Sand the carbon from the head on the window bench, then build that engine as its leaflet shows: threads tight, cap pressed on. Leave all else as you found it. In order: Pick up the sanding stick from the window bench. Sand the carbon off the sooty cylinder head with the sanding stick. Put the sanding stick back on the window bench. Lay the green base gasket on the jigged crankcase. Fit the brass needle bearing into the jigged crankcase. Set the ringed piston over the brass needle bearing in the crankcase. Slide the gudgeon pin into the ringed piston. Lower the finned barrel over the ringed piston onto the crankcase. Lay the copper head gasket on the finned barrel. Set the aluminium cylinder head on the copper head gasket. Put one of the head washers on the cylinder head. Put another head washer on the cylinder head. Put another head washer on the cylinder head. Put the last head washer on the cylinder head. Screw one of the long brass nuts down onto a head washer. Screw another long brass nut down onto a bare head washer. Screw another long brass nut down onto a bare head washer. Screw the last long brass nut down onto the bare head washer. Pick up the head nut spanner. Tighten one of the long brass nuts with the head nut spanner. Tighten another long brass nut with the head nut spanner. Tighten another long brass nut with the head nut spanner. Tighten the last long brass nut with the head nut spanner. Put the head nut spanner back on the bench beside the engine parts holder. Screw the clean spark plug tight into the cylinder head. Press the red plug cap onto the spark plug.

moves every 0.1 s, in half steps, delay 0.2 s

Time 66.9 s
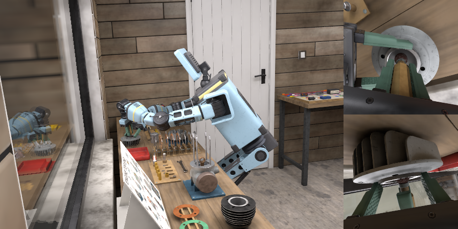C513 R419649766459552425588500452069e502627855 L421649767511598519453522415025e479615718

L497508477
L514510482
L519510498
L515510513
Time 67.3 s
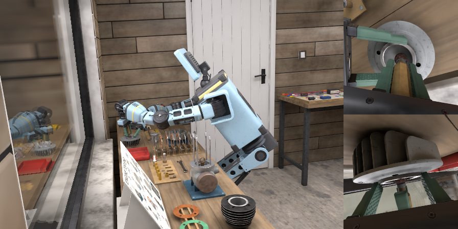C513 R419649766459552425588500452069e502627855 L419649765511597520453523415025e478613719

L500510520
L485510517
L478510501
L481508485
